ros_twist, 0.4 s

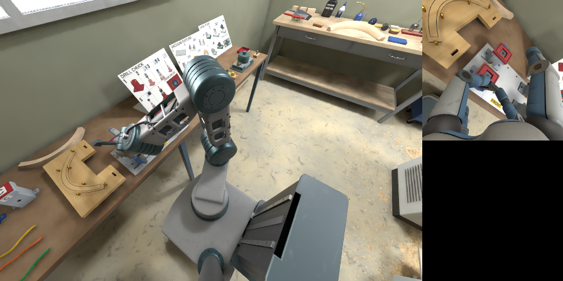R 480 37 1009, 66 -3 -75, -3 -100 1, 22, tips 0 -20 156, 97 0 156, 0 21 156, -97 0 156. Base. Head -55 55. Camera -19 104 1545, 33 -47 -82, -82 -57 0

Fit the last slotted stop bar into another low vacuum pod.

twist: {linear: {x: 0.000, y: 0.000, z: -0.076}, angular: {x: 0.00, y: 0.00, z: 0.00}}
gripper: {position: 0.007}
thumb: {thumb_x: 0.000, thumb_y: -0.003, thumb_z: 0.002}
index: {index_x: 0.000, index_y: 0.000, index_z: 0.000}
middle: {middle_x: 0.000, middle_y: 0.000, middle_z: 0.000}
ring: {ring_x: 0.000, ring_y: 0.000, ring_z: 0.000}
cmd_vel: {linear: {x: 0.000, y: 0.000}, angular: {z: 0.000}}
head: {pan: 0.00, tilt: 0.00}
